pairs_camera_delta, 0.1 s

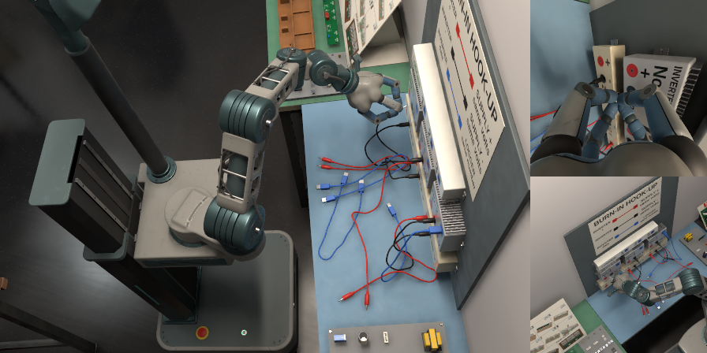R 345 -183 1410, 82 30 49, 38 36 -85, 6, tips 0 -15 154, 9 0 151, 0 10 151, -12 0 153. Base. Camera 1377, -16 -47 -87

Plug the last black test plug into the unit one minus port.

position x=+0 y=+0 z=+0 rotation rx=-0.1 ry=-0.1 rz=+0.0 grip=-6 thumb thumb_x=+0 thumb_y=+7 thumb_z=-3 index index_x=-6 index_y=+0 index_z=-3 middle middle_x=+0 middle_y=-7 middle_z=-3 ring ring_x=+10 ring_y=+0 ring_z=-6 | base forward=+0 left=+0 turn_left=+0.0
